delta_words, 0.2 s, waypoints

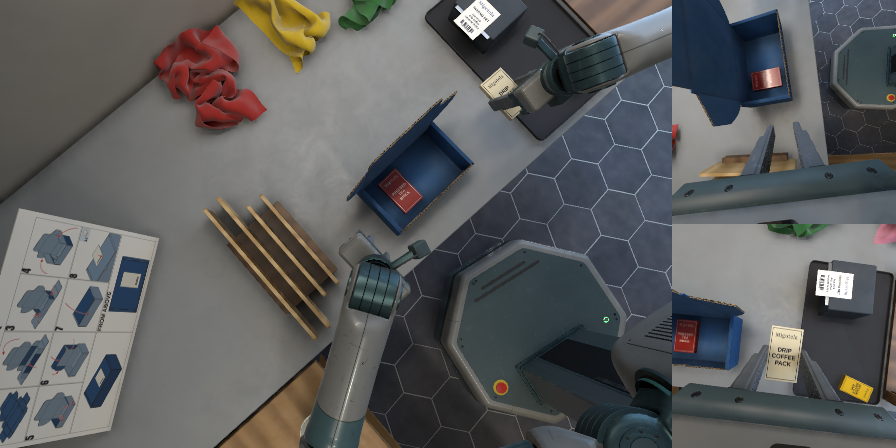R 348 959 362, -15 97 19, 76 -1 65, 56. L 81 963 48, 10 96 27, 68 14 -72, 34. Base. Camera 1858, 0 99 10, 100 0 0

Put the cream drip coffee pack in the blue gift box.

R left 54 down 4 near 69 ccw 2 close 15 L right 0 tipaway 0 B500500500
